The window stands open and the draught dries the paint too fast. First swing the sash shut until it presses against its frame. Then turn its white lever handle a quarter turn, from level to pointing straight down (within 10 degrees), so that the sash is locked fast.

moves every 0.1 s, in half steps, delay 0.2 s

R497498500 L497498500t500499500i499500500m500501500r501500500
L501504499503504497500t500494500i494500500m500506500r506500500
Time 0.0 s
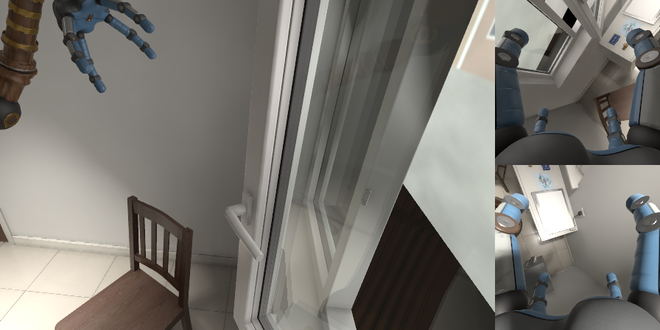C530 R433545160549580534550506414195t500390679i609500679m500609679r391500679e332568126 L430539429565571475466498406195t500610679i610500679m500390679r390500679e336580438

L507512496509508495500t500488500i488500500m500512500r512500500
L516524494515512489500t500489500i488500500m500512500r512500500
L523534493522518486500t500492500i489500500m500511500r511500500
L527540492525522483500t500495500i489500500m500511500r511500500
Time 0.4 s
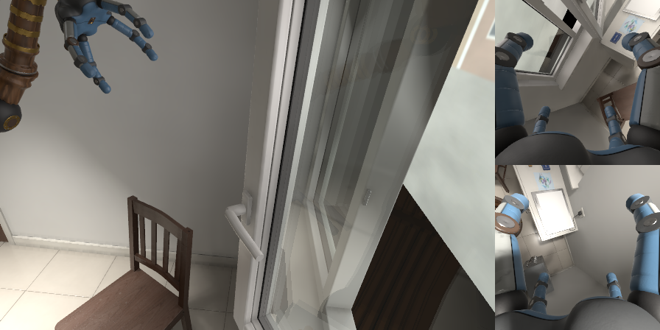C530 R433544160549580534550506414195t500390679i609500679m500609679r391500679e333567126 L432541429566571475462503407181t500600679i600500679m500400679r400500679e337582438

L529542490526522484500t500495500i489500500m500511500r511500500
L529542490528520486500t500494500i489500500m500511500r511500500
L529542490528518486500t500492500i489500500m500511500r511500500
L532542490529518485500t500492500i489500500m500511500r511500500e502538460
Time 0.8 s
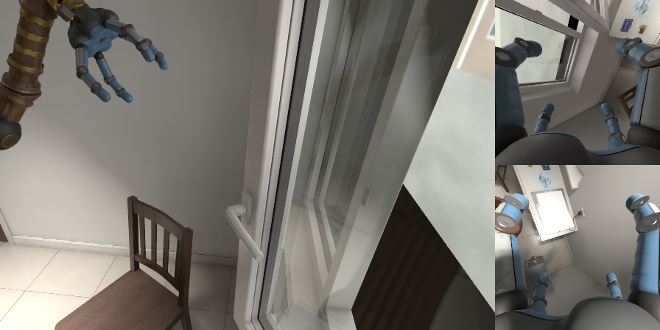C530 R433544160549580534550506414195t500390679i609500679m500609679r391500679e333567126 L439550427571567477449525418159t500592679i586500679m500414679r414500679e339592430

L533542489531518486500t500491500i488500500m500512500r512500500
L533542489530516489500t500491500i488500500m500512500r512500500e518542454
L536542489530514489500t500491500i488500500m500512500r512500500e531546445
L539542487533514489500t500491500i488500500m500512500r512500500e526542448
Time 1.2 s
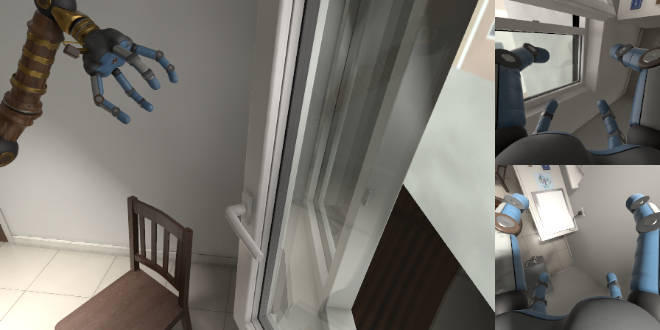C530 R433544160549580534550506414195t500390679i609500679m500609679r391500679e332567126 L447559425575564481442548434134t500581679i572500679m500428679r428500679e340600421

L540542485535514491500t500491500i488500500m500512500r512500500e520536450
L540540485533514492500t500489500i489500500m500511500r511500500e529536445
L539538484533512492500t500488500i495500500m500505500r505500500e526534445
L539538484534512493500t500488500i496500500m500504500r504500500
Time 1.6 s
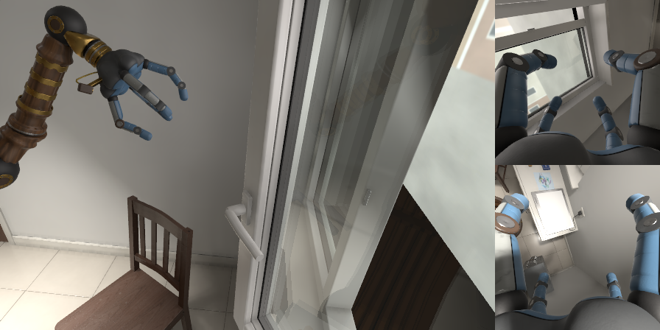C530 R434544160549580534550506414195t500390679i609500679m500609679r391500679e333567126 L457569422578562488440567456108t500569679i558500679m500442679r442500679e345609410

L539538484536510495500t500499499
L539538484536508498500t500494498i488500497m500512497r512500497e523526445
L536538484536508498500t500496500i499500500m500501500r501500500e524526443
L533536483537508499500e514522453
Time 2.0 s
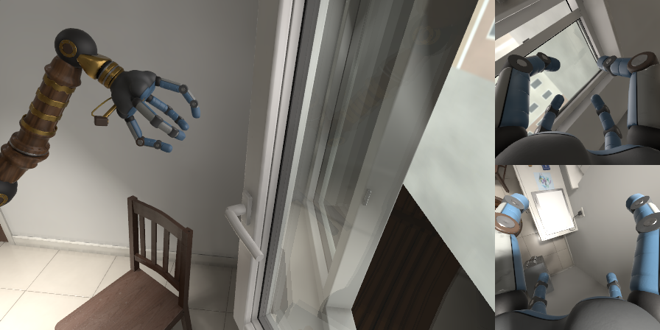C530 R433545160549580534550506414195t500390679i609500679m500609679r391500679e332567126 L465576419579561496440577478092t500558679i553500679m500447679r447500679e349616399

L531534483537506502500t500497501e506516459
L528532483537506502500e505514461
L525532483535504503500
L522532483537504505500
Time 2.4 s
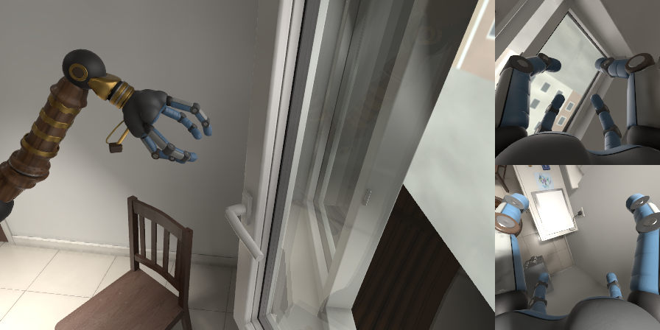C530 R434544160549580534550506414195t500390679i609500679m500609679r391500679e332567126 L475586415579560508439579507085t500553679i551500679m500448679r448500679e352620389

L519528483538504506500
L515526481538504506500
L514522480535502506500
L510520478535502506500
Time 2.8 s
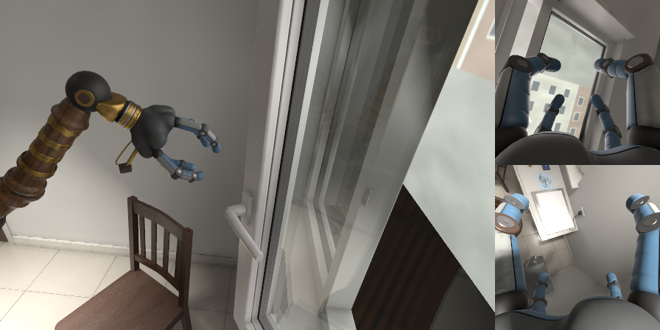C530 R433545160549580534550506414195t500390679i609500679m500609679r391500679e332567126 L480592411578559522437571532084t500552679i552500679m500448679r448500679e353624380

L506518476536504508500
L503514473536504508500
L500512470536504508500e498512416
L498512467536504508500
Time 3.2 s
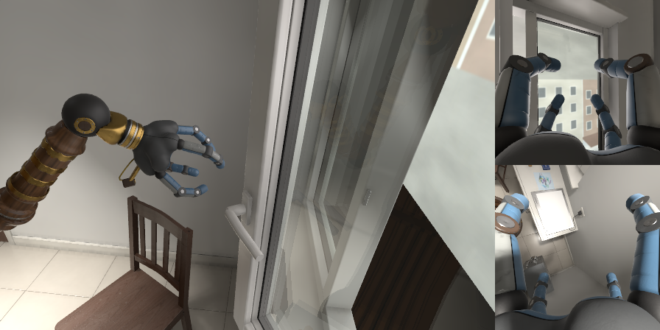C530 R433545160549580534550506414195t500390679i609500679m500609679r391500679e332567126 L482596406576556534435558550084t500552679i552500679m500448679r448500679e353627368

L494512463536504508500
L489510461535504506500
L487508458535506506500e475494370
L483508457537506505500e463486380
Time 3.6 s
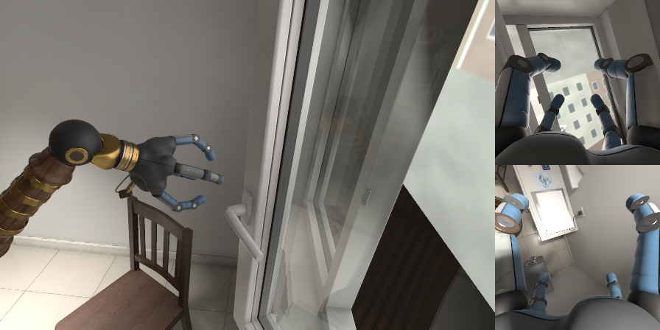C530 R433545160549580534550506414195t500390679i609500679m500609679r391500679e332567126 L482599398574549547434534567084t500552679i552500679m500448679r448500679e352629347

L480508456537506505500e454482391
L480506454537506505500e447478405
L480504451537508505500e443476422
L485502447535510503500e442478439
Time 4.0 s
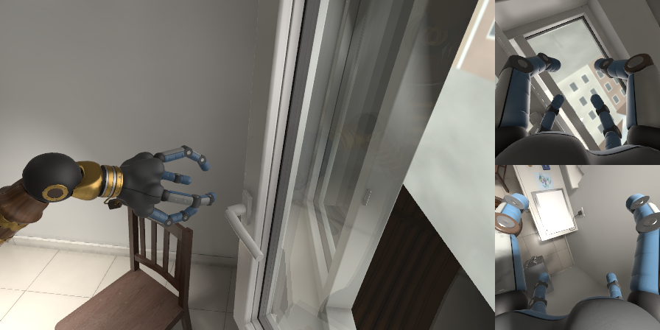C530 R433545160549580534550506414195t500390679i609500679m500609679r391500679e332567125 L479600389574540554437514577084t500552679i552500679m500448679r448500679e344626320

L490498444535510503500e447480453
L499494439535510503500e455482465
L508490431534512502500e465484475
L517486426534514502500e475490484
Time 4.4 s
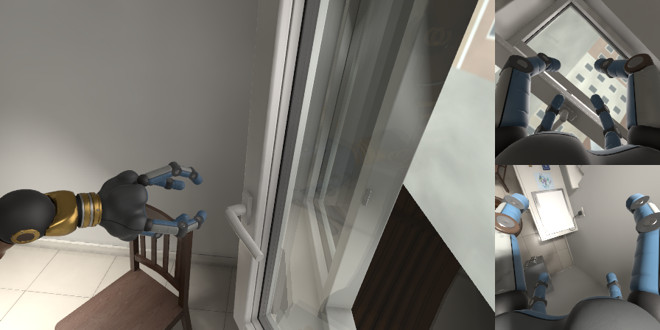C530 R433545160549580534550506414195t500390679i609500679m500609679r391500679e333567125 L477599377577527557443489582084t500552679i552500679m500448679r448500679e331622306

L526480421534514502500e488496492
L533480417532514503500e500500503
L536482414534514505500e509506510
L540484419535514506500e520512520
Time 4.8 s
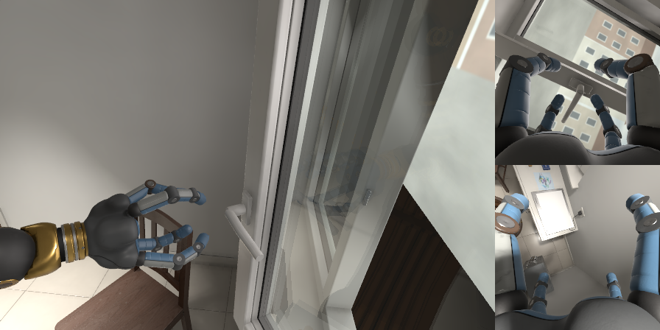C530 R433545160549580534550506414195t500390679i609500679m500609679r391500679e333567125 L482595357583513554453463580084t500552679i552500679m500448679r448500679e326619303

L544484423534514508500e531516529
L542488436531512507500
L537492451527508506500
L529492466520506504500
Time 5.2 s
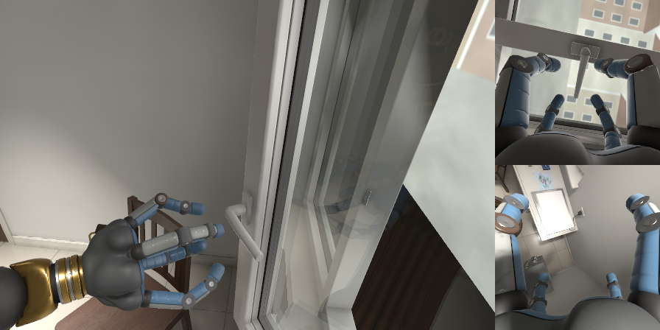C530 R433545160549580534550506414195t500390679i609500679m500609679r391500679e333567125 L490592340587505549462443573084t500552679i552500679m500448679r448500679e330621307

R496498504 L521492478514506504500
L512494489510506502500
hold
hold
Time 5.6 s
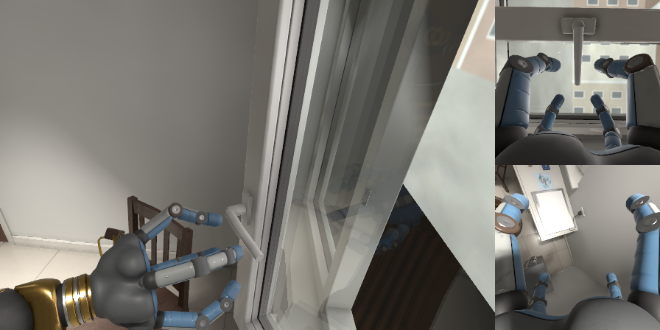C530 R433545160549580534550506414195t500390679i609500679m500609679r391500679e333567126 L498590331589501545468430564084t500552679i552500679m500448679r448500679e337624313

L497498503499500499500
hold
hold
hold
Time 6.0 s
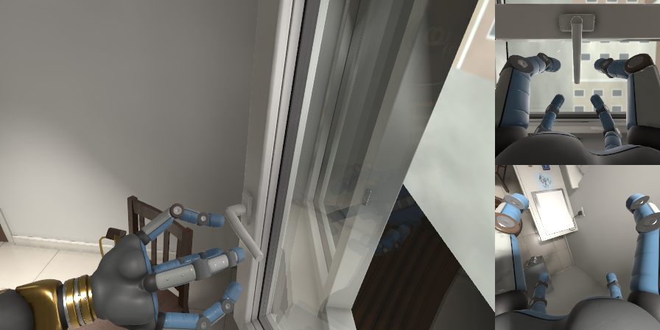C530 R433545160549580534550506414195t500390679i609500679m500609679r391500679e332567126 L499590330590500544469429563084t500552679i552500679m500448679r448500679e338625314

hold
L494498505
L493498507
L493498507
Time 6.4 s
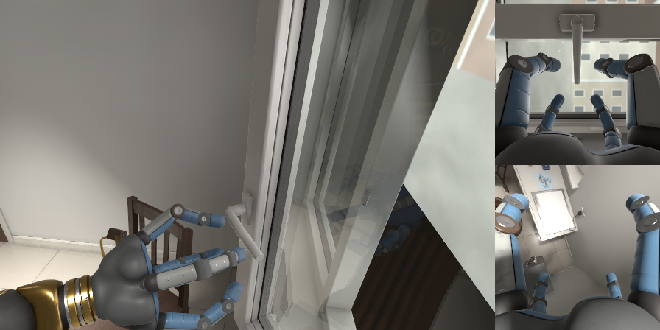C530 R433545160549580534550506414195t500390679i609500679m500609679r391500679e333567126 L499590331590500544469429563084t500552679i552500679m500448679r448500679e338625315

hold
hold
hold
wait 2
L497498503
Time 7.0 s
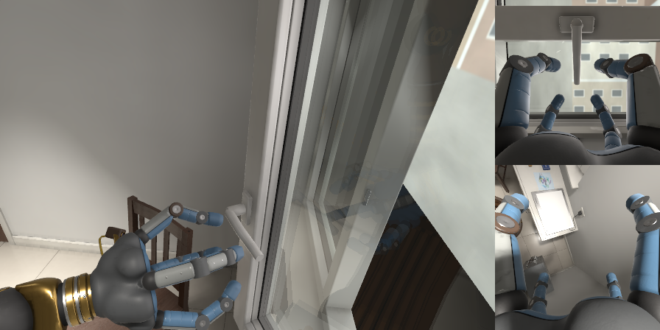C530 R433545160549580534550506414195t500390679i609500679m500609679r391500679e333567126 L498590331590500544469429563084t500552679i552500679m500448679r448500679e337625314

L499498501e509504510
L500498500499502499500e512506519
L500496500496502498500e513506523
L500496500e514506528
L501496499497502500500e517508531
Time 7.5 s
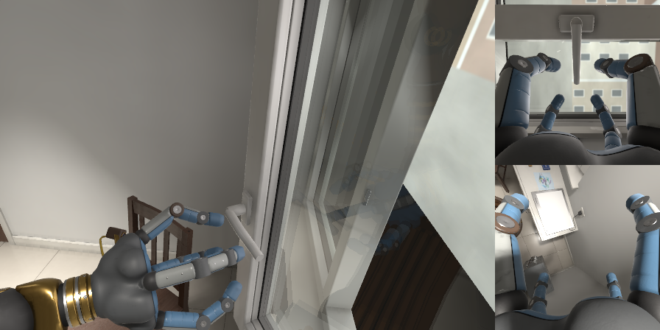C530 R433545160549580534550506414195t500390679i609500679m500609679r391500679e333567126 L499590331590500544469430564084t500552679i552500679m500448679r448500679e338625317

L500496497497502500500e518508535
L500496497496502498500e520508541
L502496496496504498500e523508544
L502498496e526508547
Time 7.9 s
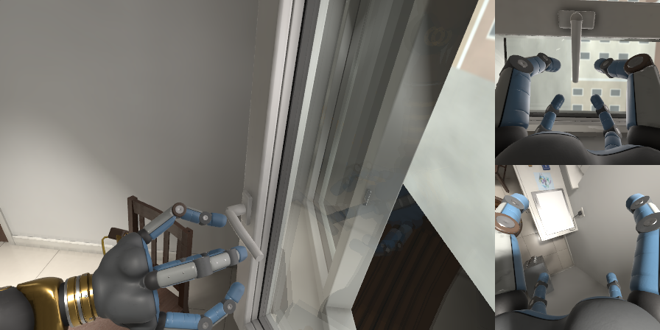C530 R433545160549580534550506414195t500390679i609500679m500609679r391500679e332567126 L499589330590500543469431566084t500552679i552500679m500448679r448500679e341627323

L502498496497502500500e528506553
L502498496496504498500e529504557
L500498494496504498500e532504560
L500498494497504500500e538502563
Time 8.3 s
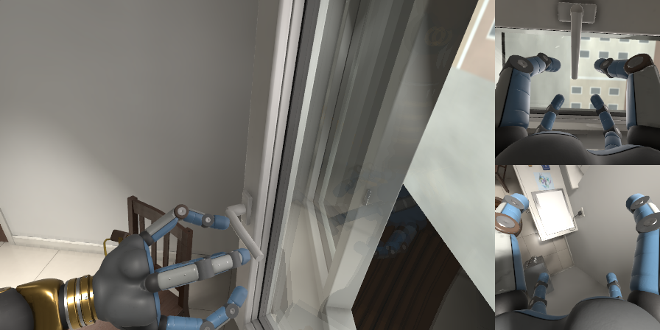C530 R433545160549580534550506414195t500390679i609500679m500609679r391500679e332567126 L501588328591500541470433568084t500552679i552500679m500448679r448500679e346628333

L499500496497502500500e542498567
L497502497497502500500e542496567
L499502496496504501500e543494566
L497502497e546490566
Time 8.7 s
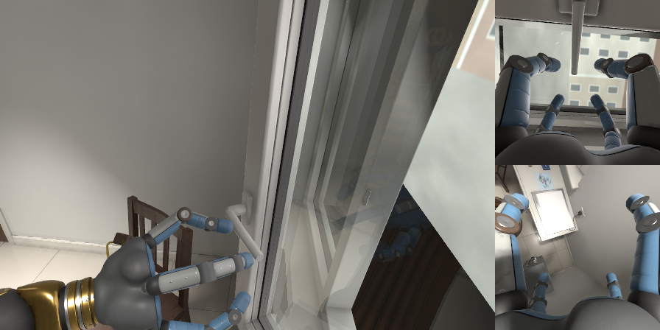C530 R433545160549580534550506414195t500390679i609500679m500609679r391500679e332567126 L502588325592501539471435570084t500552679i552500679m500448679r448500679e353629345

L496502496499502501500e546486563
L497504500500502503500e548482562
L499504501e549480558
L497504500500502503500e549478555
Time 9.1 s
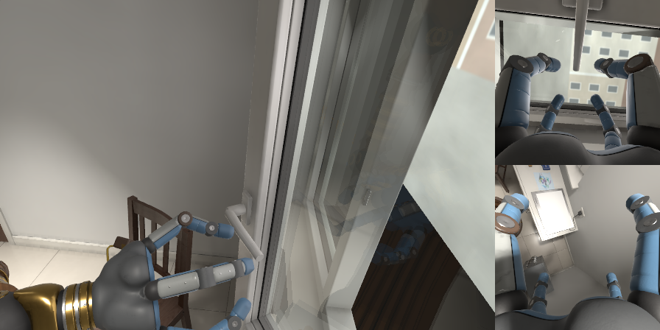C530 R433545160549580534550506414195t500390679i609500679m500609679r391500679e332567126 L502589324593502537472436572084t500552679i552500679m500448679r448500679e362627359

L497504500e550476552
L497502505500500503500e553472550
L497504505e553470547
L497504508503498503500e550468544
